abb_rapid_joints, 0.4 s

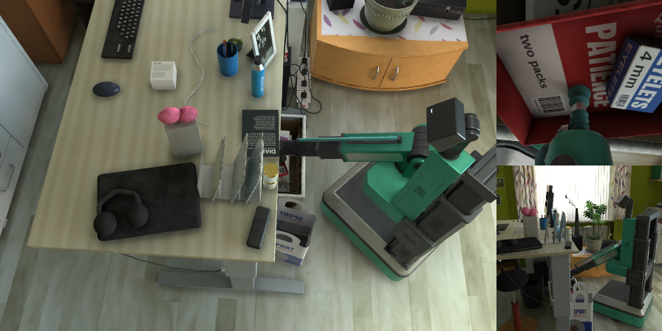R joints -32 60 89 89 0 -60 -38, 536 300 238, 0 0 -100, 94 -34 0, 0. Torso joints 258. Camera -121 1052 2346, 32 -27 -91, -66 -75 -1
MoveAbsJ [-31.7,60.2,89.0,89.0,-0.2,-60.0,-38.0], vmax, fine, tool0;
g_MoveTo 0.0;
Set_torso [258.0];

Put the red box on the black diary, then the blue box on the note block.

MoveAbsJ [-34.7,66.0,56.2,56.2,-0.2,-65.9,-33.0], vmax, fine, tool0;
